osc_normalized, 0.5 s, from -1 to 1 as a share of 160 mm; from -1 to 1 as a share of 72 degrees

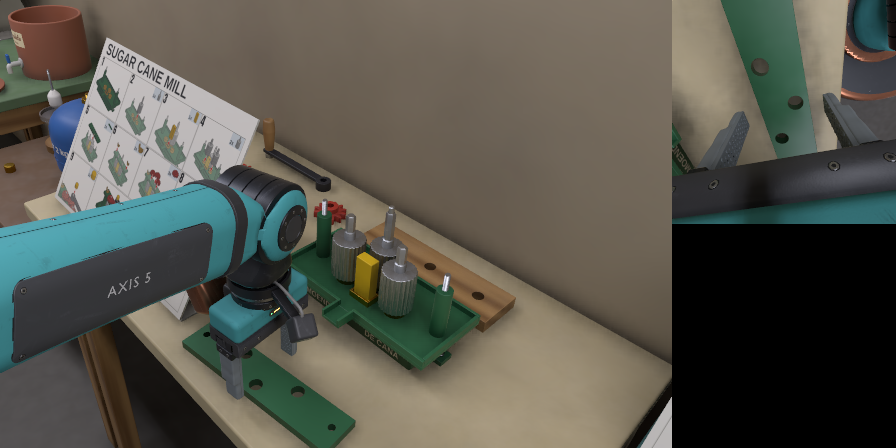R 327 112 37, 0 0 -100, -97 -23 0, 80. Base. Camera 88 -318 591, 51 64 -57, 80 -60 4

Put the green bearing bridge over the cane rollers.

[0.000, 0.000, -0.093, 0.000, 0.000, 0.000, -0.46, 0.000, 0.000, 0.000]
